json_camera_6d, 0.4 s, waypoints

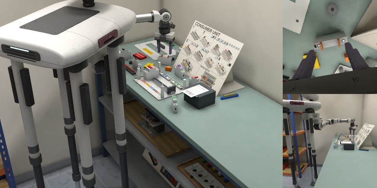R 140 -256 2419, 3 86 50, 92 18 -36, 61. Base. Camera 1077, -3 -87 -50
{"arm": {"position": [0.140, -0.256, 2.419], "rotation": [0.401, -0.471, 0.786, 0.916, 0.178, -0.361], "gripper": 0.061}, "base": [0.000, 0.000, 0.000]}

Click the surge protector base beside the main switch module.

{"arm": {"position": [0.141, -0.234, 2.433], "rotation": [0.406, -0.470, 0.784, 0.914, 0.180, -0.365], "gripper": 0.035}, "base": [0.000, 0.000, 0.000]}
